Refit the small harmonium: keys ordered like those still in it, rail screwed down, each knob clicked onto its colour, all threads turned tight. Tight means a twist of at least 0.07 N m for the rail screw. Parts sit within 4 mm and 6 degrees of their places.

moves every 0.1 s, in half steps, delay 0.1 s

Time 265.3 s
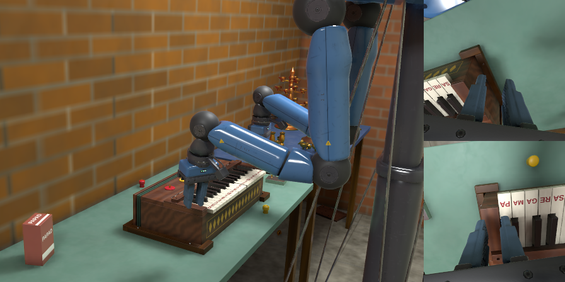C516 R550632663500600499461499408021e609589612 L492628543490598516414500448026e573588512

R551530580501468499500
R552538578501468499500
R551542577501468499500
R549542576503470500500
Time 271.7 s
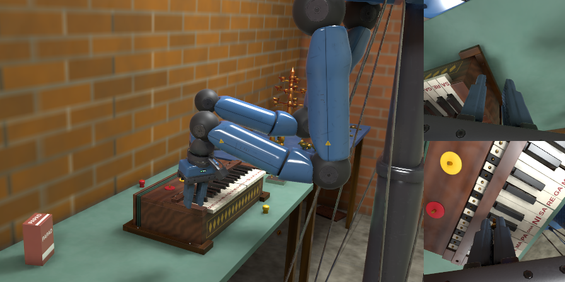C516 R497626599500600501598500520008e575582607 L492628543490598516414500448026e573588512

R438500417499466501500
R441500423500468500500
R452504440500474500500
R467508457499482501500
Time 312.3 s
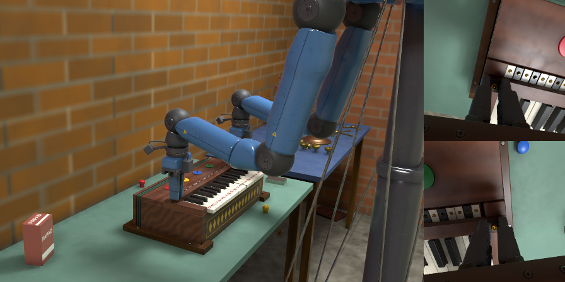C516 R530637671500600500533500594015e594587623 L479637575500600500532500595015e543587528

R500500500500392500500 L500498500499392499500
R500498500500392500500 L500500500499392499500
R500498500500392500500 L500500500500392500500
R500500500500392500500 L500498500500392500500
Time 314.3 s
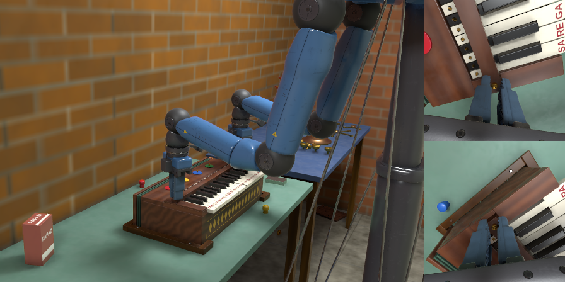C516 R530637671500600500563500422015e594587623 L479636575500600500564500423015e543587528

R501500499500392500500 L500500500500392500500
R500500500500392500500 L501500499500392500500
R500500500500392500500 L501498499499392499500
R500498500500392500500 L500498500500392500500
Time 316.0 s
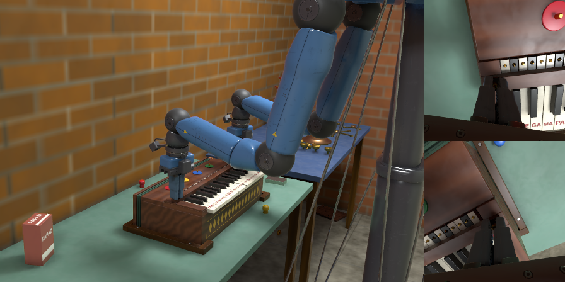C516 R530636671500600500573500569008e594587623 L479636575500600500572500570007e543587528

hold
R501500499500546500500 L500500500500546500500
R501500499500592500500 L500500500500594500500
R501500499500606500500 L500500500500608500500
R501500499500608500500 L500500500500606500500
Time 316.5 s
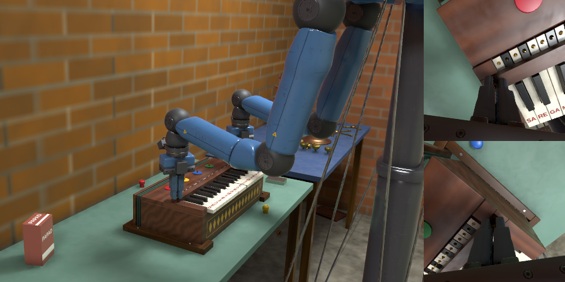C516 R530636671500600500595500530008e594587623 L479636575500600500595500531007e543587528

R501500499500608500500 L500500500501608501500
R500500500500608500500 L500500500501608501500
R500500500500608500500 L500500500500608500500
R500500500500608500500 L500500500500608500500
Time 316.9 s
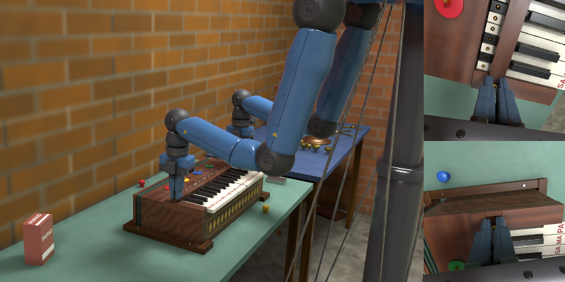C516 R531636671500600500586500450008e594587623 L479636575500600501587500451007e543587528

R500500500500608500500 L500500500500608500500
R500500500499608501500 L500500500500608500500
R500500500499608501500 L500500500500608500500
R500500500500608500500 L500500500501608501500
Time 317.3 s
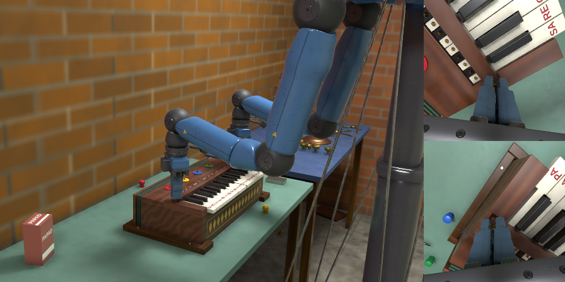C516 R531637671500600500521500402008e594587623 L479636575500600500522500402007e543587528

R500500500500608500500 L500500500501608501500
R500500500500608500500 L500500500500608500500
R500500500500608500500 L500500500500608500500
R500500500500608500500 L500500500500608500500
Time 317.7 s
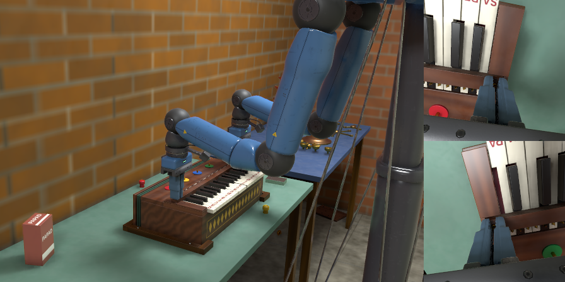C516 R531637671500600500442500419008e594587623 L479636575500600500443501418007e543587528

R500500500500608500500 L500500500501608501500
R500500500500608500500 L500500500501608501500
R500500500500608500500 L500500500499608501500
R500500500500608500500 L500500500499608501500
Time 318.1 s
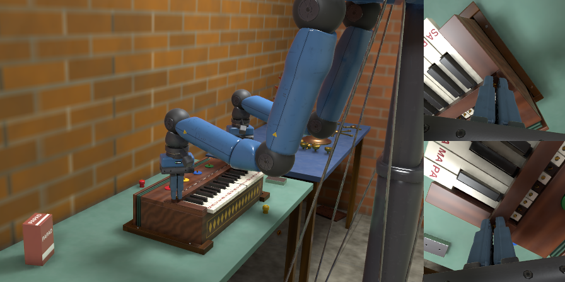C516 R531637671500600500401500488008e594587623 L479636575500600501401501487007e543587528

R500500500501608501500 L500500500501608501500
R500500500501608501500 L500500500501608501500
R500500500499608501500 L500500500500608500500
R500500500499610501500 L500500500500608500500
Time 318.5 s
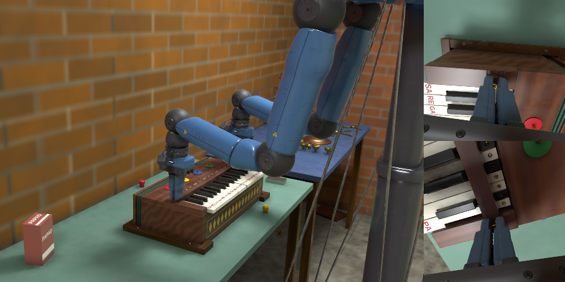C516 R530637671500600500424500565008e594587623 L479636575500600501424500565007e543587528

R500500500500610500500 L500500500500610500500
R500500500500608500500 L500500500501610501500
R500500500500608500500 L500500500501608501500
R500500500500604500500 L500500500501602501500
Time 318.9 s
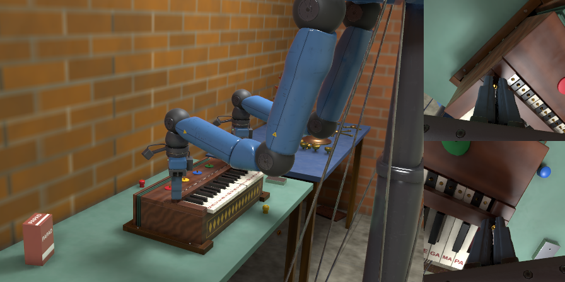C516 R531637671500600500498500600008e594587623 L479636575500600501497499600007e543587528

R500500500500576500500 L500500500500576500500
R500500500500544500510 L500500500500546500510
R500500500500520500507 L500500500500520500507
L500500500500506500500
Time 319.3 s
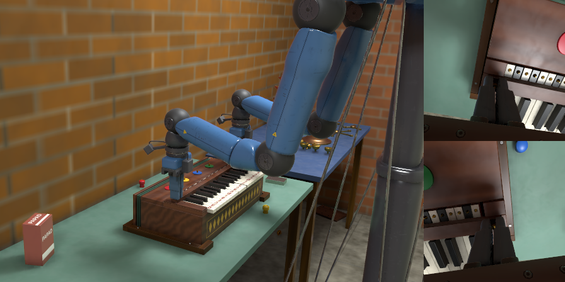C516 R531637671500600500546500589007e594587623 L479636575500600501545499589007e543587528

hold
hold
hold
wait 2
R500500500500456500500 L501500499499454501500
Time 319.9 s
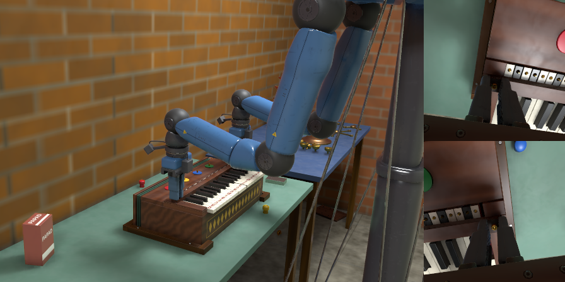C516 R530637671500600500546500589015e594587623 L479637575500600500546499589015e543587528

R500500500501412501500 L501500499499410501500
R500498500501396501500 L500500500500398500500
R501498499500394500500 L500498500500396500500
R501500499500396500500 L500498500500394500500
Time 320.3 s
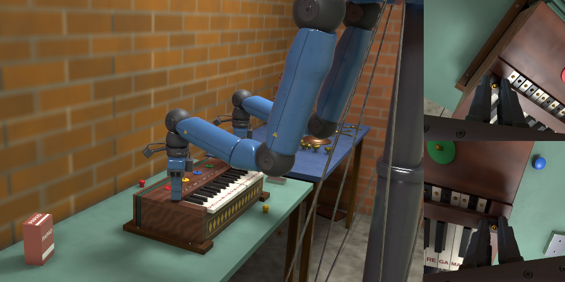C516 R530637671499600500494500600015e594587623 L479637575500600500494500600015e543587528

R500500500500396500500 L500500500500394500500
R500500500501396499500 L500500500500394500500
R500498500501396499500 L500498500500396500500
R500498500500396500500 L500498500500396500500
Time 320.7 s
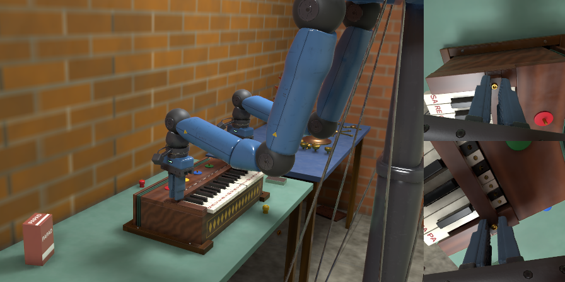C516 R530637671500600500424500565015e594587623 L479637575500600500423500564015e543587528

R500500500500394500500 L500500500500396500500
R500500500501394499500 L500500500500396500500
R500500500501396499500 L500498500500394500500
R500498500500396500500 L500498500500394500500
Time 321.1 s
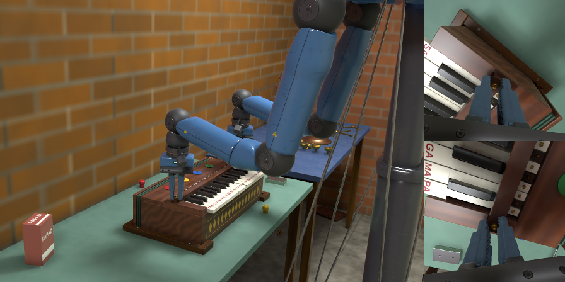C516 R530637671500600500401500490015e594587623 L479636575500600500401500489015e543587528

R500498500500396500500 L501500499500396500500
R503500500500396500500 L501500499500396500500
R503500500501394499500 L500500500500396500500
R500500500501394499500 L500500500500396500500
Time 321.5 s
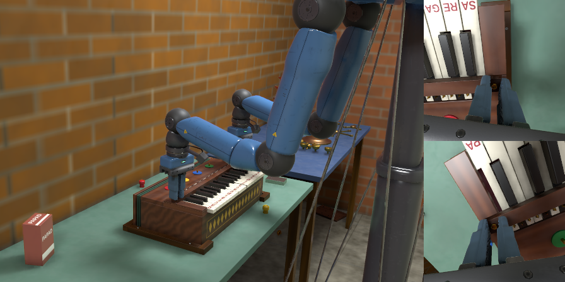C516 R531636671499600500438500421015e594587623 L479636575500600500440500420015e543587528

R499500499500396500500 L500500500501394501500
R500500500500396500500 L500500500501394501500
R500498500501400499500 L500498500500400500500
R500498500501428499500 L500498500501428499500
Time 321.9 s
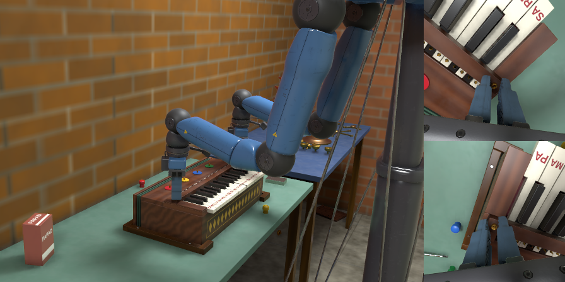C516 R531637671499600500514500401015e594587623 L479636575499600500516500401015e543587528

R500500500500458500500 L500500500500458500500
R500500500500480500500 L501500499500480500500
R500500500500494500500
hold
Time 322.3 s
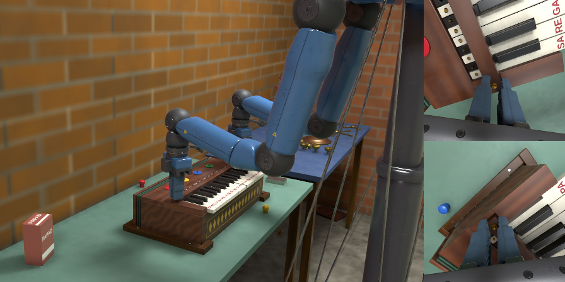C516 R531636671500600500551500414015e594587623 L479636575500600500552500415015e543587528

R500498500500500500485 L500500500500500500485
hold
hold
hold
hold
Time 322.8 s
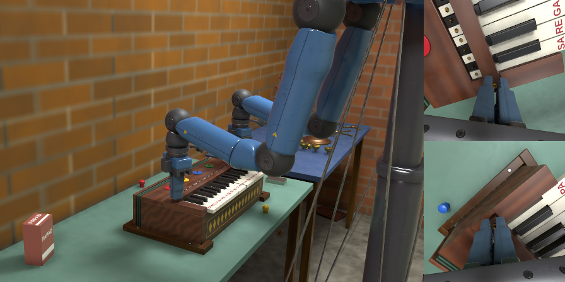C516 R530636671500600500551500414008e594587623 L479636575500600500552500415008e543587528

hold
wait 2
R500500500500546500500 L500500500500544500500
R500500500500590500500 L500500500500590500500
R500500500500604500500 L500500500500604500500
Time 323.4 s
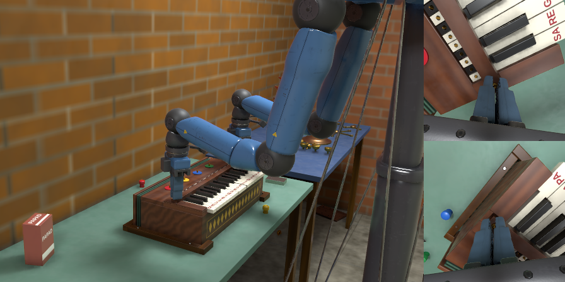C516 R530636671500600500529500404007e594587623 L479636575500600500531500405008e543587528

R500500500500604500500 L501500499500604500500
R500500500499604501500 L500500500500606500500
R501500499500606503500 L500500500499606501500
R501500499500606500500 L500500500499606501500
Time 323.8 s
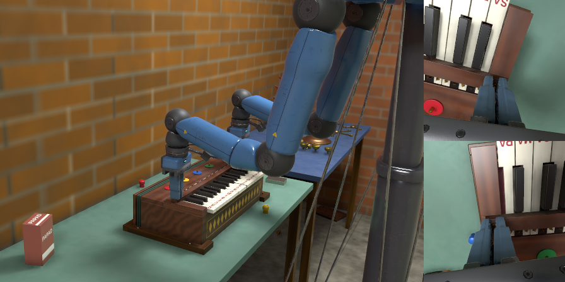C516 R530636671500600500451500413008e594587623 L479636575500600500453500412007e543587528

R500500500500604500500 L501500499500604500500
R500500500500604500500 L500500500500604500500
R500500500499606501500 L500500500500606500500
R500500500499606501500 L500500500500606500500
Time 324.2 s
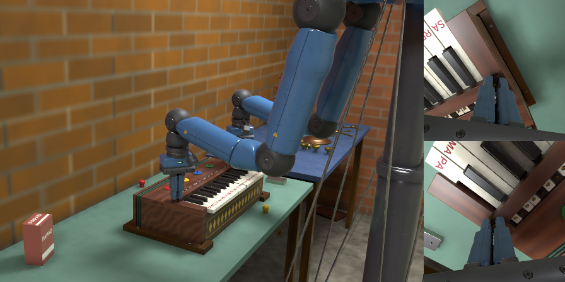C516 R531636671500600500403500475007e594587623 L479636575500600500404500473008e543587528

R500500500500606500500 L500500500500606500500
R500500500500606500500 L500500500499604501500
R500500500499604501500 L500500500499604501500
R500500500499604501500 L500500500500606500500
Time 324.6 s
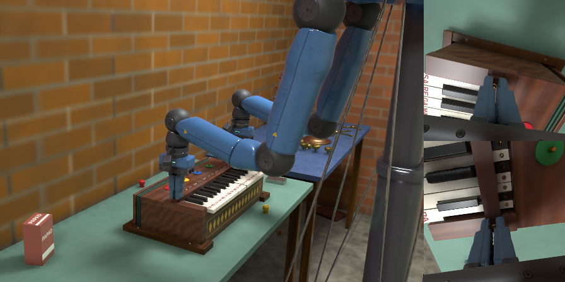C516 R531636671500600500415500553008e594587623 L479636575499600500414500551007e543587528

R500500500500606500500 L500500500500606500500
R500500500500606500500 L500500500500606500500
R500500500500606500500 L500500500500606500500
R500500500500604500500 L501500499500604500500
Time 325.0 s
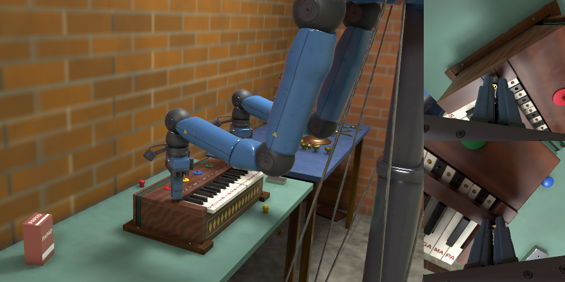C516 R531637671500600500479500598007e594587623 L479636575500600500478500598008e543587528

R500500500500600500500 L500500500500600500500
R500500500500574500500 L500500500500574500500
R500500500500544500510 L500500500500544500510
R500500500500520500507 L500500500500520500507
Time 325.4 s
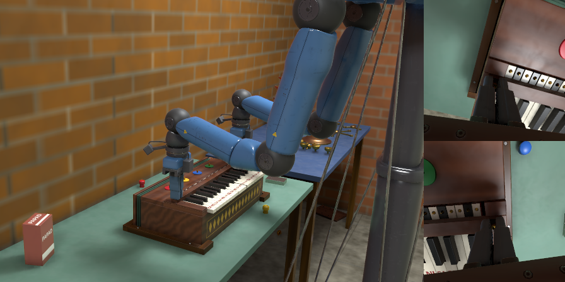C516 R531637671500600500542500591007e594587623 L479636575500600500540500592007e543587528

R500500500500506500500 L500500500500506500500
hold
hold
hold
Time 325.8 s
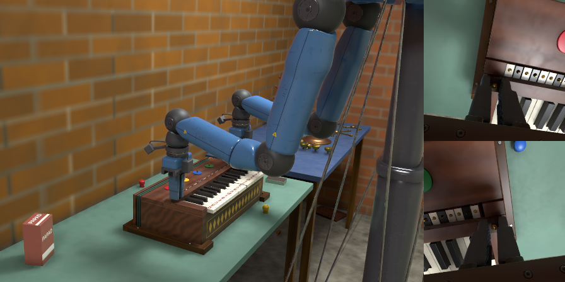C516 R530637671500600500547500588015e594587623 L479637575500600500545500589015e543587528

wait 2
R500490500 L500490500
R500480500 L500480500
R501470499 L500470500
R501464499 L501464499
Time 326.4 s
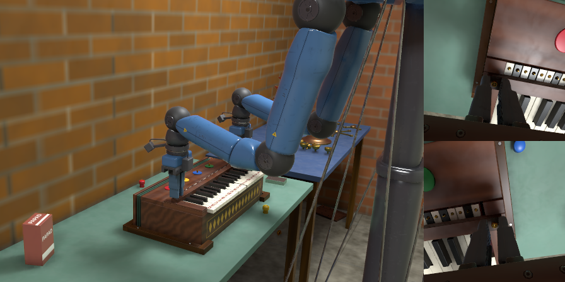C516 R530635671500600500547500588015e594587623 L479635575500600500545500589015e543587528

R500464500 L501466499
R500470500 L500472500
R500484500 L500484500
L500494500
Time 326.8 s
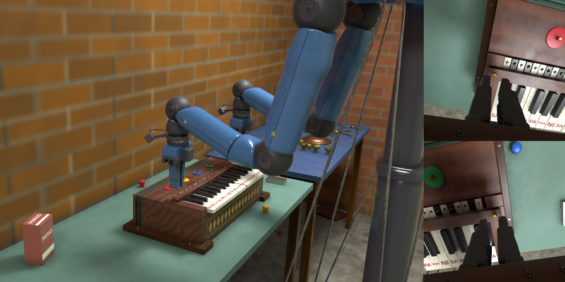C516 R531627671500600500547500588015e593586624 L479627575500600500545500589015e542587529

hold
L500500500
hold
B502493505
B505481513
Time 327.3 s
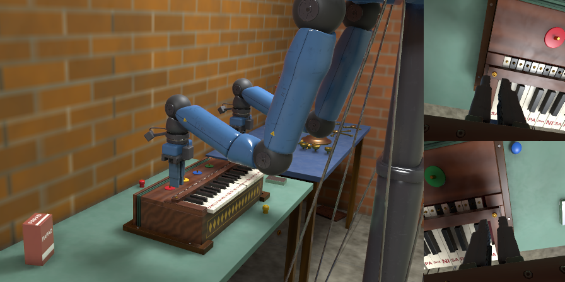C516 R531627671500600500547500588015e593586624 L479627575500600500545500589015e541587529

B508468522
B511457530
B514448535
B516443539
